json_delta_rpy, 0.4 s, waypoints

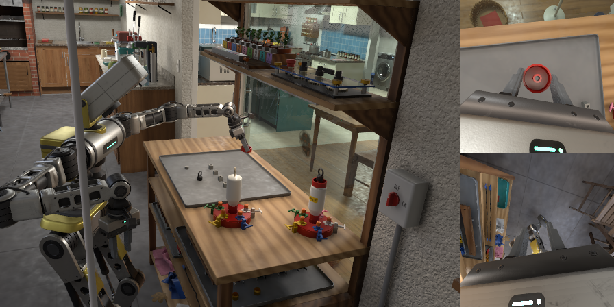R 297 -362 101, 0 0 -100, -50 -87 0, 37. L 569 524 154, 46 9 -89, 16 -99 -1, 52. Base. Camera 736 -1314 796, -12 93 -35, 99 15 5

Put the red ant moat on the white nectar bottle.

{"right": {"position": {"x": 0.1, "y": 0.0, "z": 0.0}}, "left": {"position": {"x": -7.4, "y": -142.7, "z": 54.5}, "rotation": {"roll": -1.5, "pitch": 1.0, "yaw": -22.7}, "grip": 0.38}}
